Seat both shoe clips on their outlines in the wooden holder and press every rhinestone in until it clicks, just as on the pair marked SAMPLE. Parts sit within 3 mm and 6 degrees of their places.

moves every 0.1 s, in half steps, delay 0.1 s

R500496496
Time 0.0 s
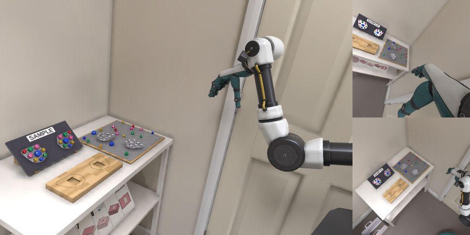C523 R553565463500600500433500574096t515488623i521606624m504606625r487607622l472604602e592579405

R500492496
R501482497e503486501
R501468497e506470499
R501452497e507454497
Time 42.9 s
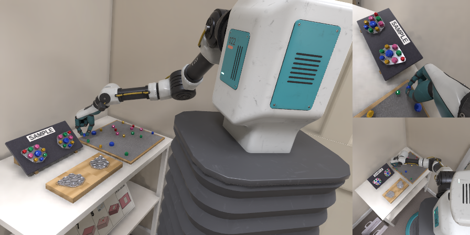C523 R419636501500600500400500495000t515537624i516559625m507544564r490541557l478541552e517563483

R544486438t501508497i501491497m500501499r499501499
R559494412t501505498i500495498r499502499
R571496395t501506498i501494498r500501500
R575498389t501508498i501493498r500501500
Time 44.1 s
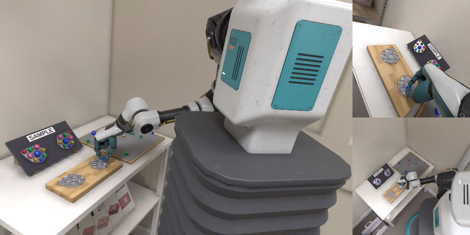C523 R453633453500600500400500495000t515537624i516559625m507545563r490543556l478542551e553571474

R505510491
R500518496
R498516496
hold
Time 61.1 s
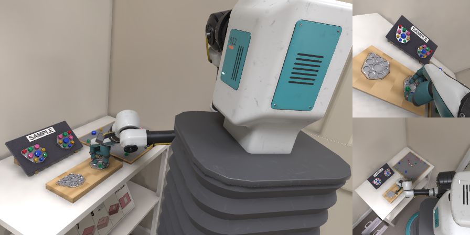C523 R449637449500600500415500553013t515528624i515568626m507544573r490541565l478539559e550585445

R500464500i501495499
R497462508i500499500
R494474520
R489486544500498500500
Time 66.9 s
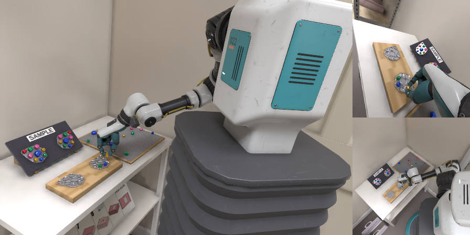C523 R453631459500600500402500480000t515535624i516557625m507544563r490542556l478541551e551561486

R500524496500498500500
R499520498
R499512498
hold
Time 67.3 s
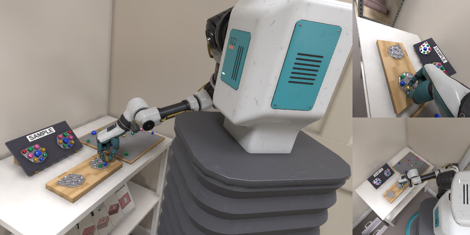C523 R454636457500600500403500477000t515535624i516557625m507544563r490542556l478541551e552565481

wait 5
R501500497
hold
R501502497
R499504498
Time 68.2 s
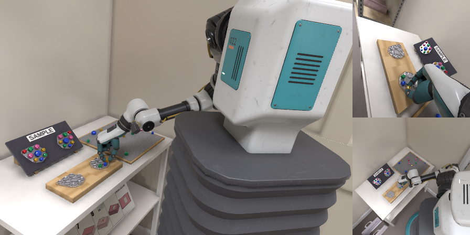C523 R454637457500600500403500477000t515535624i516557625m507544563r490542556l478541551e552565481

hold
hold
hold
hold
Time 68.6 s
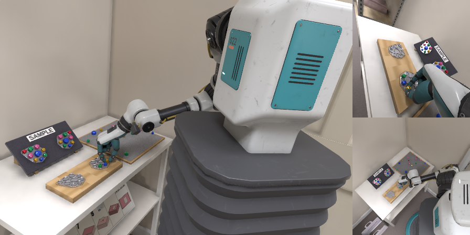C523 R454637457500600500403500477000t515535624i516557625m507544563r490542556l478541551e552566480

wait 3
Rt501506498i501495498
Rt500499500i500499500
Rt500498500i500502500
Rt500496500i499504500
Rt500495500i499508500m500500502r500499502l500499501
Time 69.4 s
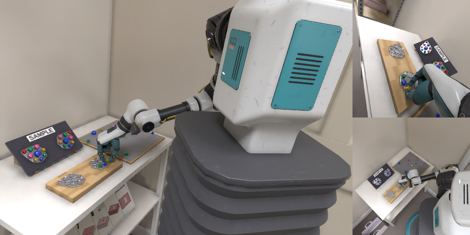C523 R454637457500600500403500477003t515532624i516557625m507544563r490542556l478541551e552566480

Ri499509500m500499507r501497503l500499504
Rt500498500i499510501m500500505r500499506l500499503
R498500496i499505501m500500503r500500504l501499505
Ri499500500m500500502r500500503l501499504
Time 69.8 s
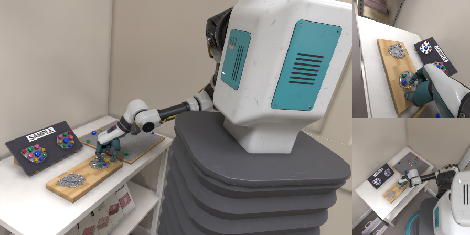C523 R454637457500600500403500477012t515528624i515567625m507544568r490540561l478540554e552566480

Ri500498500r500500502l501499504
Ri500498500m499500502r500500502l500500502
Rm499500502r500500502l500500502
Rm500500502r500500502
R499494498t500495500i500504500m500500502r500500502
R499478498m500500502
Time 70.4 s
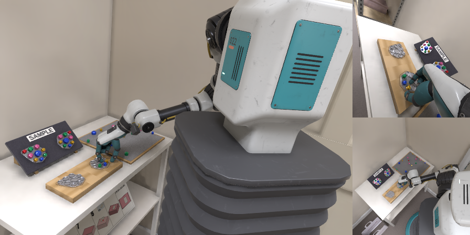C523 R454638457500600500403500477012t515528624i515566626m506543571r490540565l478539560e552566480

R499464498500498500500m500500502
R499466503500494500500m500500502
R497480508500490500500
R498490519499482498500
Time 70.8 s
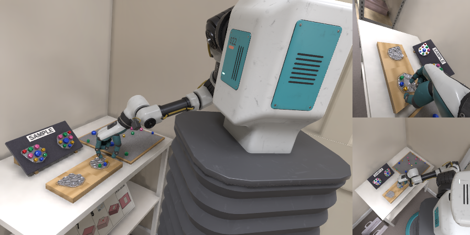C523 R454633457500600500403500476018t515524624i515570626m506543574r490540566l479539560e551561485

R496496530499472498500
R495498542500462500500
R495498551500458500500
R494496549500460500500
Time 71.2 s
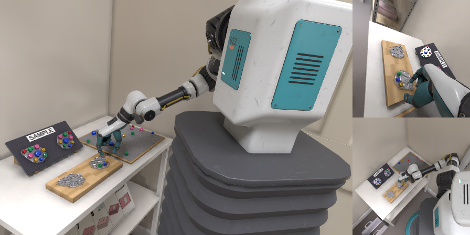C523 R454632463500600500409500459018t515523624i515570626m506543574r490540566l479539560e545550495

R495496546500464500500
R495498542500468500500
R497496541502470499500
R496496544502470499500
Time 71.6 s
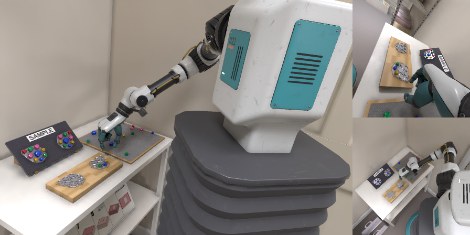C523 R452632473500600500422500437018t515523624i515570626m506543574r490540566l479539560e533536503

R495502553502466499500
R492508561499464498500
R493512562497464499500
R496512559498468501500
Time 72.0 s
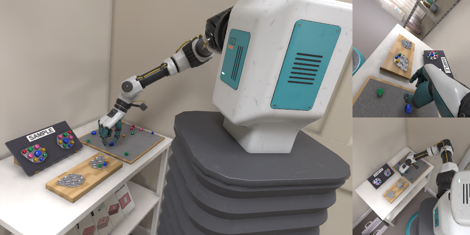C523 R451633485500600501438501422018t515523624i515570626m506543574r490540566l479539560e527535502

R498508549500476500500
R499504536500484500500
R498504521
R501506511502496499500
